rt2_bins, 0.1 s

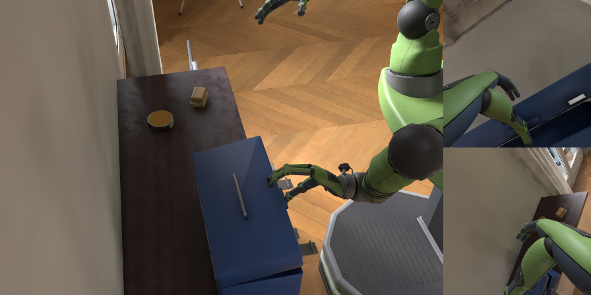R 527 -112 513, 68 69 -23, 57 -70 -43, 118, tips 15 -28 141, 23 110 144, 6 110 144. L 592 197 191, 92 -3 -39, -39 2 -92, 81, tips 15 7 143, 23 -89 144, 6 -89 144. Camera 848 1004 1167, -10 -71 -70, -99 17 -3

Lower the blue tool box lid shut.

0 128 128 128 128 128 128 0 128 128 128 128 128 128 128 128 128 126 128 125 129 126 128 85 128 128 128 128 128 128 128 128 128
